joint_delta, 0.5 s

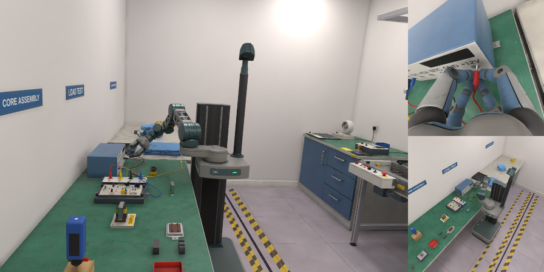R joints 94 69 61 78 -61 29 111, -271 -540 61, 30 -71 -64, -42 50 -76, 10, tips 0 -17 158, 20 0 158, 0 12 158, -12 0 158. Torso joints 582. Base. Camera 1808 -324 607, -97 14 -18, 13 99 6

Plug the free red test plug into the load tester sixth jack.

R500500500500500500500490t500508497i496500500m500499499r500500499
